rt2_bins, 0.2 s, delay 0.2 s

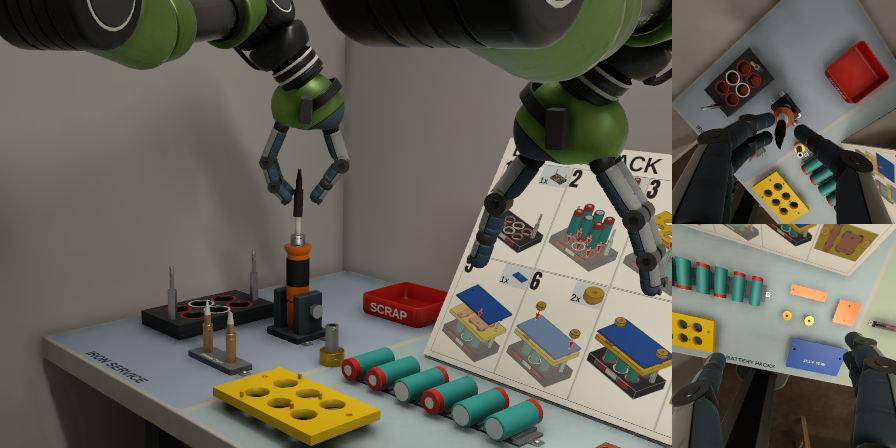R 518 22 1003, 4 2 -100, 44 -90 0, 126, tips 0 -75 146, 12 74 147, -12 74 147. L 549 489 996, 5 20 -98, 82 -57 -7, 22, tips 0 20 145, 12 -18 147, -12 -19 147. Base. Camera -47 -471 1178, 55 81 -20, 83 -56 1

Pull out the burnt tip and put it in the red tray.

0 128 128 128 128 128 128 0 128 128 128 128 128 128 128 128 128 128 128 127 123 133 129 211 128 128 128 128 128 128 128 128 128 128 128 128
